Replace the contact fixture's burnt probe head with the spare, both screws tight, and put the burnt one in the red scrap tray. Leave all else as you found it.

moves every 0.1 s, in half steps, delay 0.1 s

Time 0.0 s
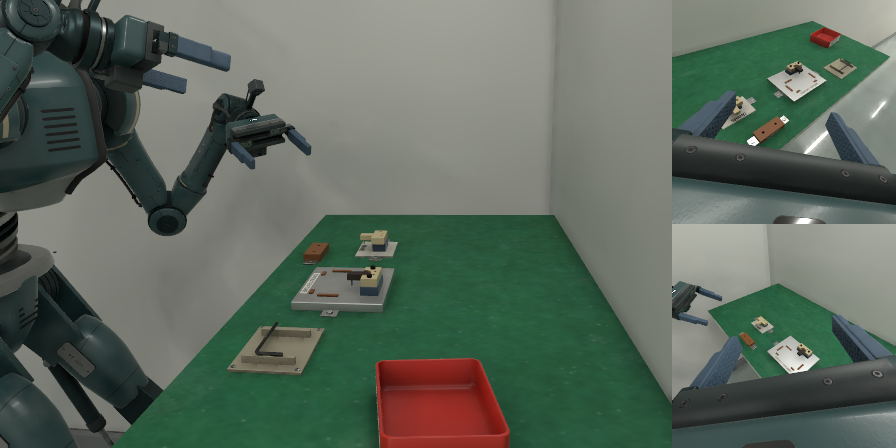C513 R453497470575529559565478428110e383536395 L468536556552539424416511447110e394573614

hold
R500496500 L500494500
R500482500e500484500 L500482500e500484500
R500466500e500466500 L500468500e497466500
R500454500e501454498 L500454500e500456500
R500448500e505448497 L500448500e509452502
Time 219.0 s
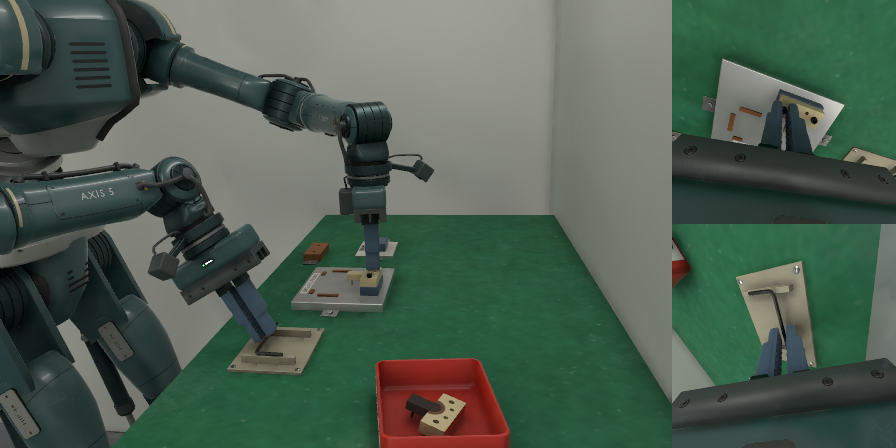C513 R471578442549587491415550515008e395525389 L508571490501600500488500401007e473512556

R503504500499502502492 L500500500503604500500
L500500500503606500500
L500500500504606501500
R500500500 L500500500504604501500
L500500500502606501500
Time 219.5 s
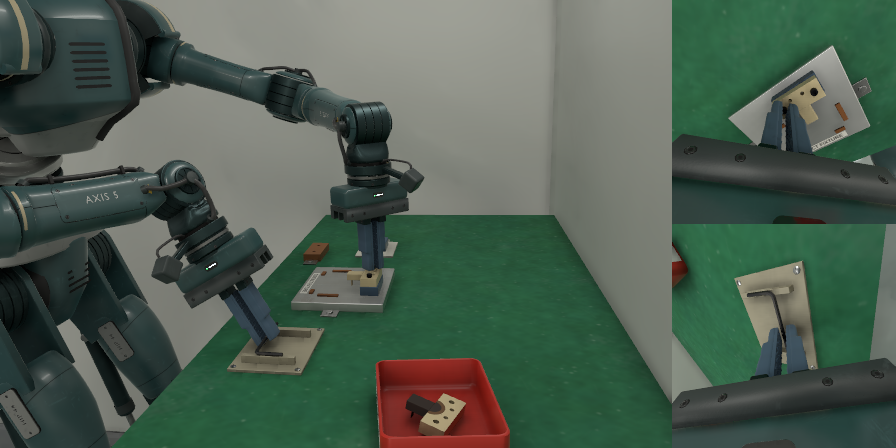C513 R471579442549587491415550515008e395526390 L508571490501600501407501464007e474507556

L500500500502604501500
L500500500503604500500
L502500501503604500500e502498501
L502500501502604501500
L502500501502606501500
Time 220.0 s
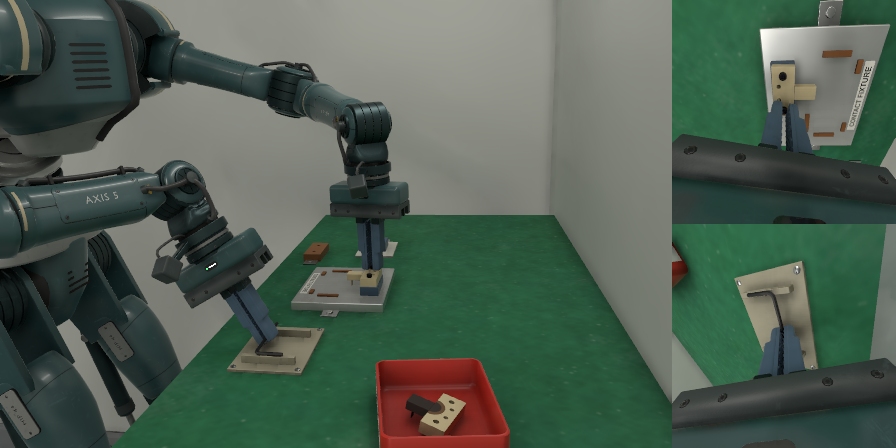C513 R471579442549587491415550515003e395526390 L508571490501600500418501557007e475506556

L502500501503606500500
L502500501503604500500
L502500501503606500500
L503498500503606500500
L503498500503606500500
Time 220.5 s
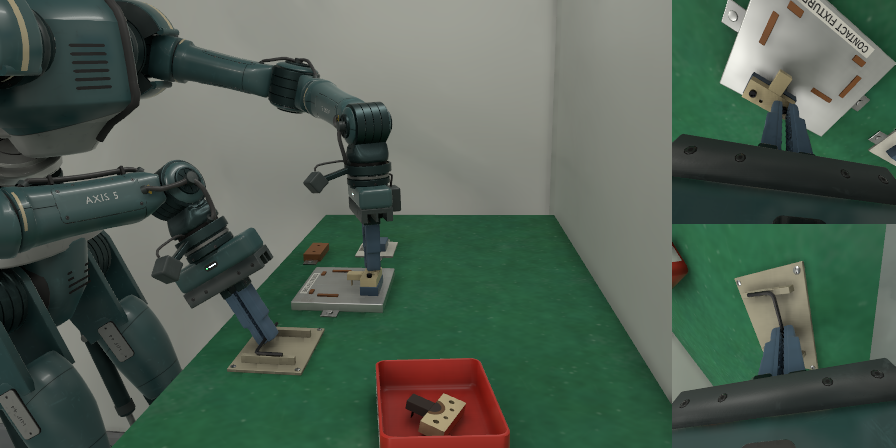C513 R471579442549587491415550515003e395526390 L508571490501600500492500600007e476504556

L503498500503604500500
L503498500503598500500
L503498500503562500500
L500498500501524498511
hold
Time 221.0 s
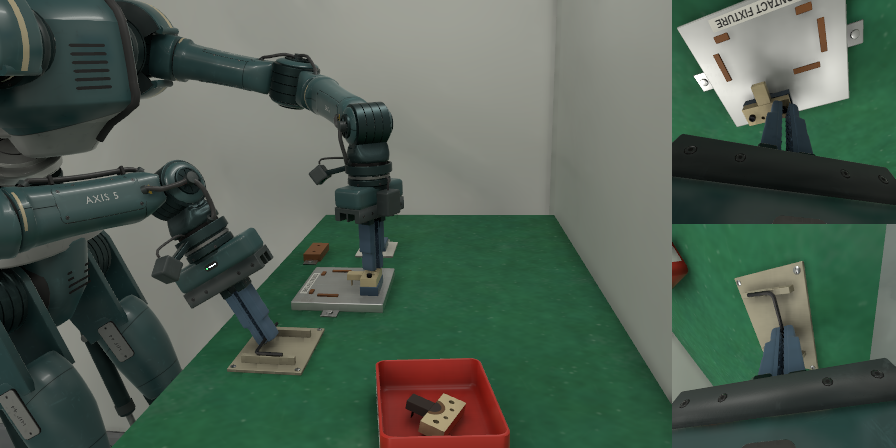C513 R471579442549587491415550515003e395526390 L508570490501600501563499577011e476501556

L500500500
hold
hold
L500498500
L500494500
L500488500
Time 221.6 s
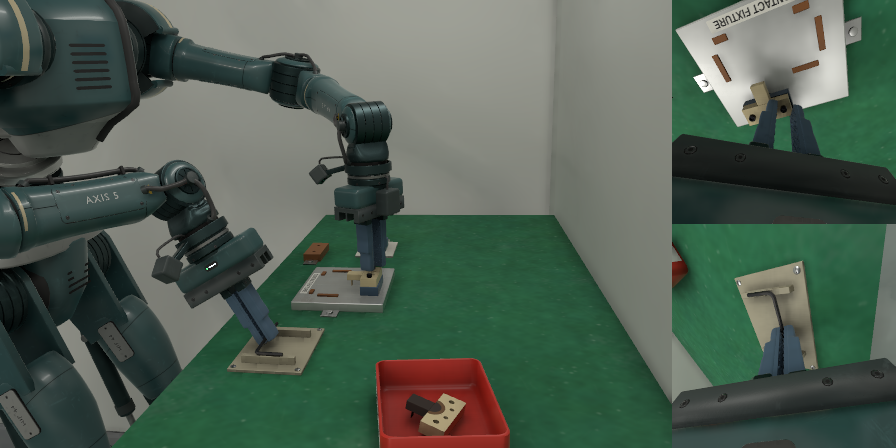C513 R471579442549587491415550515003e395526390 L508570490502600500564499577018e476501556

L500486500
L500488500
L500492500
hold
hold
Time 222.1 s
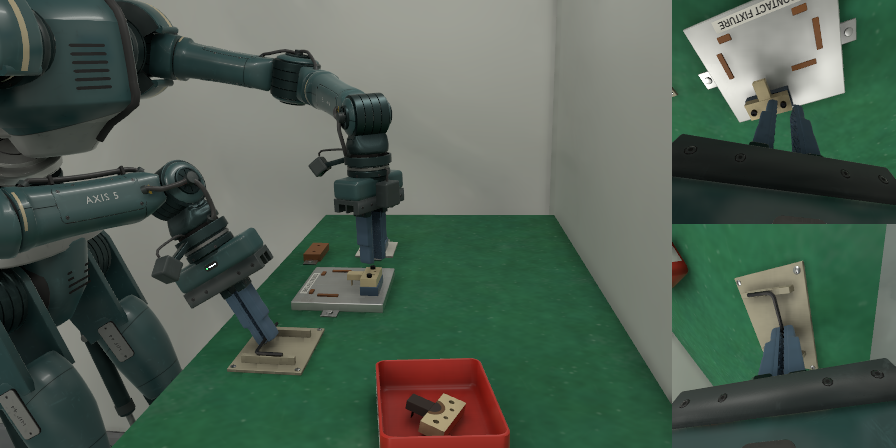C513 R471579442549587491415550515003e395526390 L508567490501600500564499577018e477500556

hold
R500492500 L500490500
R502484501503500500500 L499478504500498500500
R506478505509506502500 L502474520495488496500
R511476509513512505500 L503478535492478494500
R516476515519520508500e522496504 L505480549491470493500
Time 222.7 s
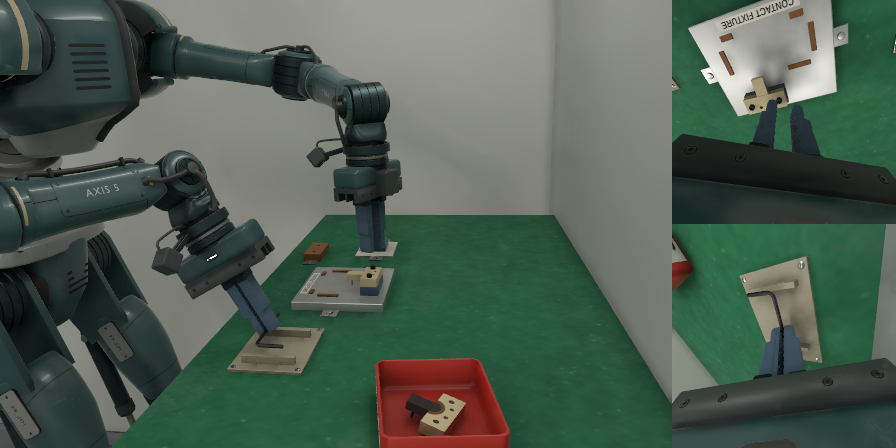C513 R472574443547588493414547522003e397526390 L509562494504600498557499582018e478498563

R520478516525524510500e522500507 L504480554489466491500e498498577
R522480517528524509500e520506510 L505482555489466489500
R522482517528526509500e520508510 L504484556490466490500
R522482517528526509500 L505482555489468491500
R524482518528526509500 L505482555487466490500
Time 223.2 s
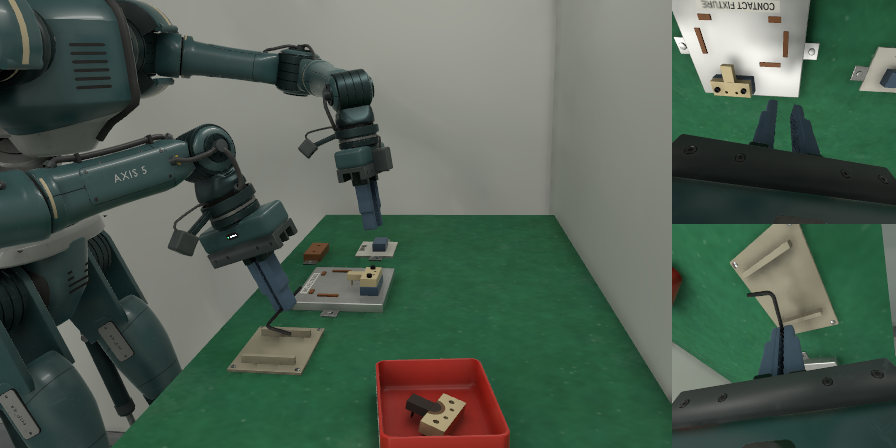C513 R477570447539592505419532549003e401526392 L510558508514599492532503595018e476497579

R522482520528526509500 L506482558489466489500
R521484519527524508500 L506484558490466490500
R522486517527524508500 L506482558490466490500
R525488517528526509500 L504482556489468491500
R524488518528526509500 L506482558489468491500
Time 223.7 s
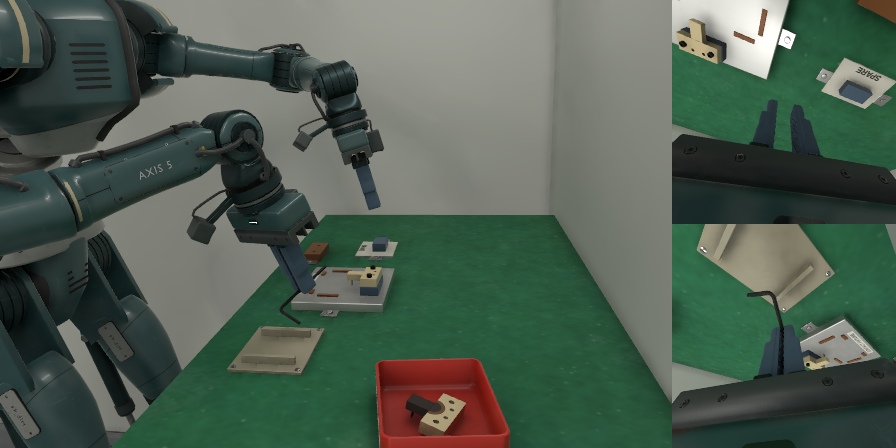C513 R483565452534592520431509572003e406529395 L511553523528595489501511599018e471496597

R522490517527524508500 L507482556490466490500
R524490518528526509500 L505482555490466490500
R524490518528526509500 L505484549490470490500
R524488518528526509500 L503488538492478494500
R525488517527526511500 L502492524495488496500
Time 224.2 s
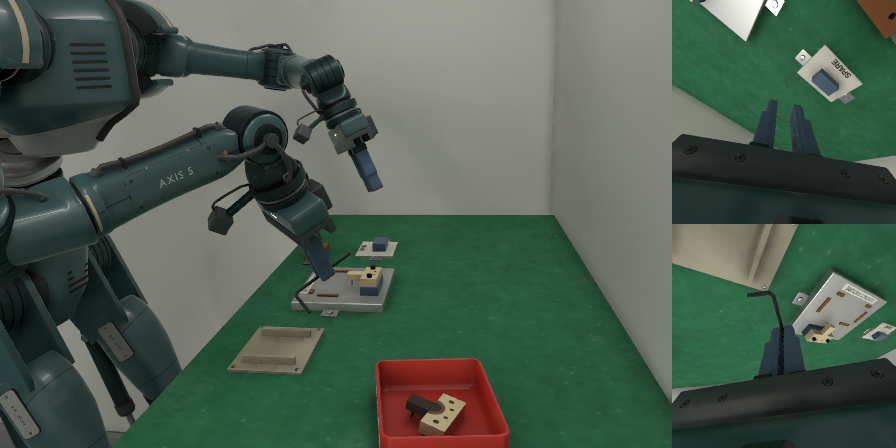C513 R490562457532588536451483586003e409532400 L512548538540591490474522594018e463495611

R525490517527524511500 L501496511498494499500
R525488517527524508500
R525488517527526508500
R525490517528526509500
R525490517528526509500
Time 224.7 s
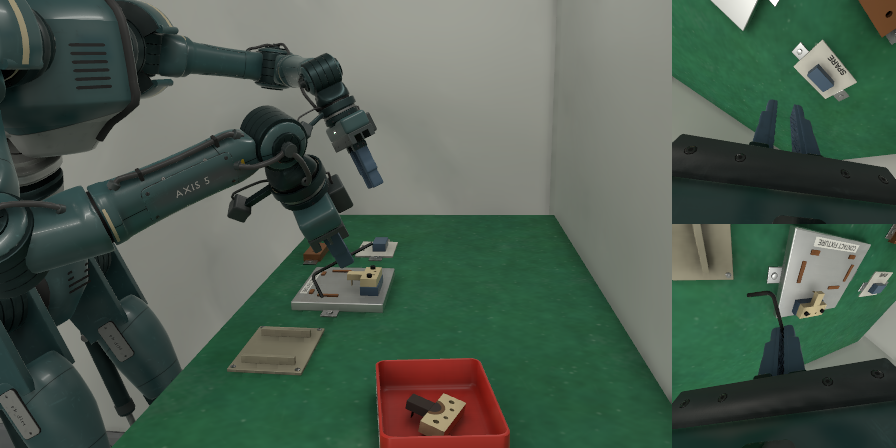C513 R497559462534580549475457587003e412535404 L512547540541591490470523592018e461494614

R525490517528526509500
R525492517527526508500
R525496517527524508500
R526498515528524509500
R526498515528526509500
